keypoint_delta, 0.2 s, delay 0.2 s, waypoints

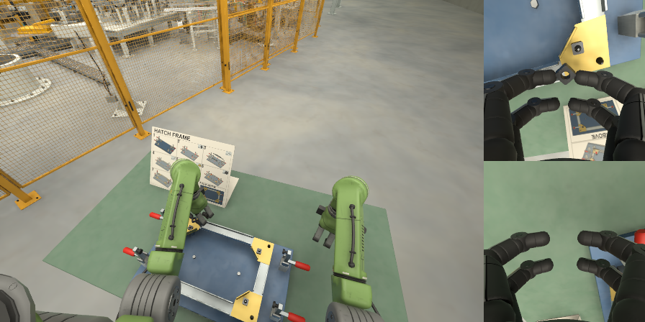R 292 686 313, 0 100 -1, -55 -1 -83, 29, tips 18 -23 131, 18 22 130, -18 23 130, -18 -22 130. L -165 688 381, 0 100 -1, -80 1 60, 18, tips 19 18 130, 18 -16 131, -18 -13 129, -18 13 129. Base. Camera 1674, 0 71 70, 100 0 0

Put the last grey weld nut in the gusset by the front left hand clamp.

R501496488499499500503500508t500500500i500501500m500499500r500500500 L501495489512499493489500510t500498499i500504499m500500500r500500500 B403483500
